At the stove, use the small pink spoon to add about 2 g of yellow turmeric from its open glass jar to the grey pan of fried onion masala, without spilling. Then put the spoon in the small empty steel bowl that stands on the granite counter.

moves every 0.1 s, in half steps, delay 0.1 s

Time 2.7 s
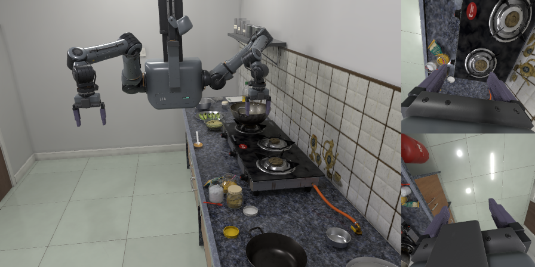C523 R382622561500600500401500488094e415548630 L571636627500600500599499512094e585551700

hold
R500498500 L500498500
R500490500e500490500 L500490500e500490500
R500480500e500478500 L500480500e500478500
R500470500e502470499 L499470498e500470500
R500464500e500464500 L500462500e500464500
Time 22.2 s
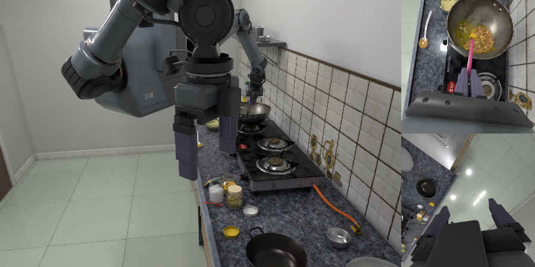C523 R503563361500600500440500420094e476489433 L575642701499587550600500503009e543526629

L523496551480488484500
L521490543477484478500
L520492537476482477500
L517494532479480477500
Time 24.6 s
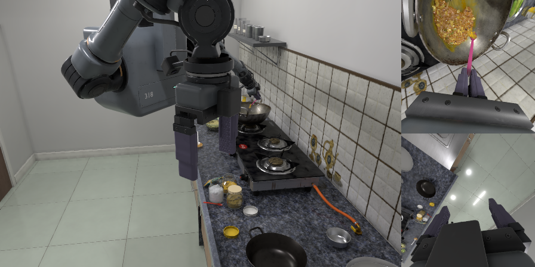C523 R503563361500600500440500420094e477489433 L590643726548570553504438578009e513552644

L504506507507470483500
L502504508508470485500
L503504505508472485500
L502502504504482491500
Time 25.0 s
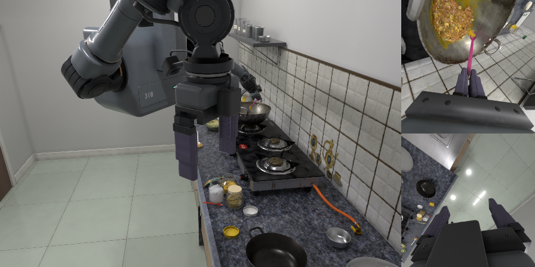C523 R503563361500600500440500420094e477489433 L591644728543561567479435573009e512558644

hold
hold
hold
hold
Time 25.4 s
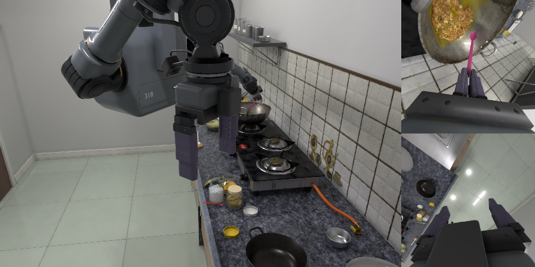C523 R503563361500600500440500420094e477489433 L591644728541559570473435571009e512558643

hold
hold
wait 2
L499490494498508505500
L499480485497516511500
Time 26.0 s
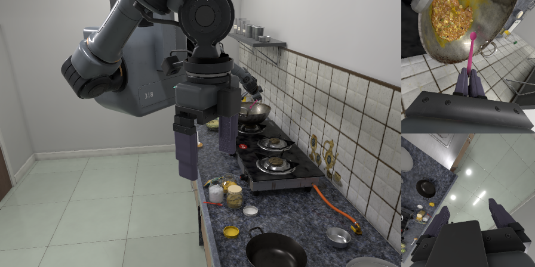C523 R503563361500600500440500420094e477489433 L591643727542560568476435572009e512557644

L495472478493522517500
L493470470491526521500
L490468465492528523500
L491472462494528523500
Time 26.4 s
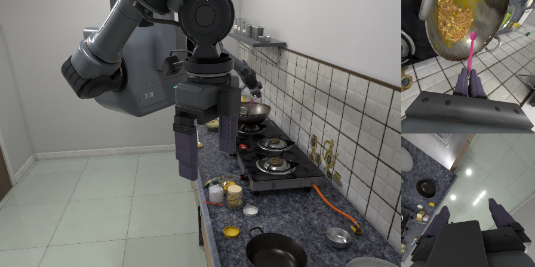C523 R503563361500600500440500420094e477489433 L589637721544570557499437578009e508545645

L491478457494528523500
L489482454494528523500
L486484449494528523500
L486486444495526525500
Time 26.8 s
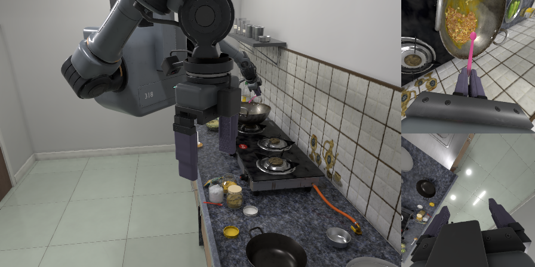C523 R503563361500600500440500420094e477489433 L587632711541579545527442577009e506535644

L484488441495526525500
L482490437497526524500
L477492437495528525500
L478496434493528524500
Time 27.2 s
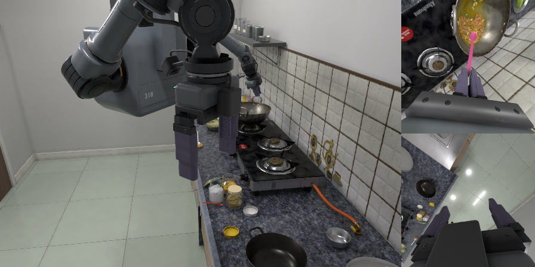C523 R503563361500600500440500420094e477489433 L582630697533587535553452570009e506525642

L477500437492526523500
L477502440490526524500
L479504443488528525500
L478506446487526523500
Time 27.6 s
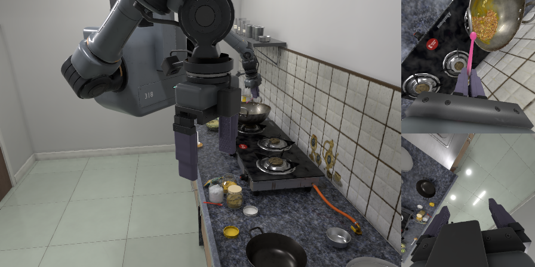C523 R503563361500600500440500420094e477489433 L577630684523595523574468559009e508518639

L477510444489526522500
L476512443490526524500
L475514436490528524500
L470516428491528521500
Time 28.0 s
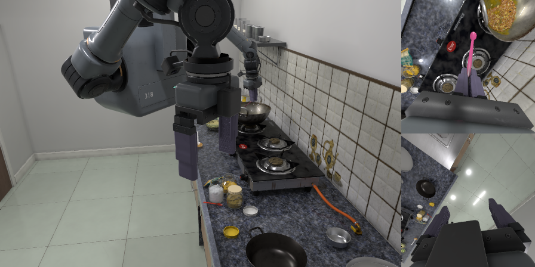C523 R503563361500600500440500420094e477489433 L572632671510599512588486544009e513515637

L464520417495524516500
L461522407497522511500
L461524403497520506500
L461526403495518503500
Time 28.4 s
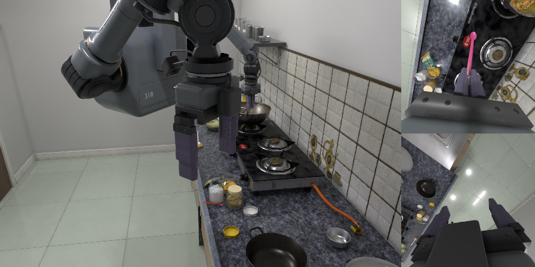C523 R503563361500600500440500420094e477489433 L563637651502600508596496528009e513511636

L459526404495518503500
L458528405495516503500
L459532404494516501500e497512504
L460534406491516500500e501518506
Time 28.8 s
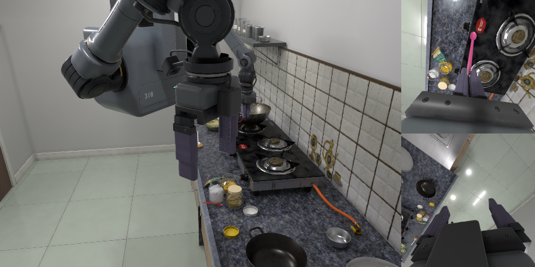C523 R503563361500600500440500420094e477489433 L554644630502600504599498516009e512512636

L459534406492516502500e513520507
L460536410492516502500e523524508
L461542412491516500500e529532507
L461542414491516500500e535538506
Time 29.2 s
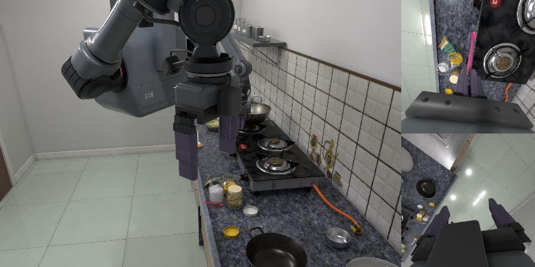C523 R503563361500600500440500420094e476489433 L545652610501600498600499504009e516518637

L462544416491516500500e541544505
L465546419489514501500e547552502
L468548429489512501500
L470548437491512500500
